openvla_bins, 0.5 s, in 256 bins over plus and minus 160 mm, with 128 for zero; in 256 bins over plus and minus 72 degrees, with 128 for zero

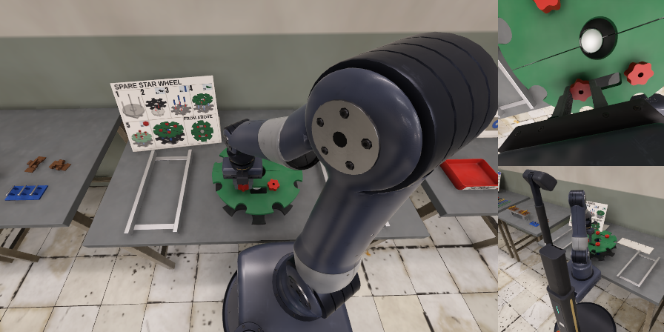R -18 62 649, 0 58 81, 100 -1 1, 34. Base. Head -3 54. Camera 735, 0 -58 -81

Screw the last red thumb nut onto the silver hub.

128 128 128 128 188 213 0 128 128 128 128 128
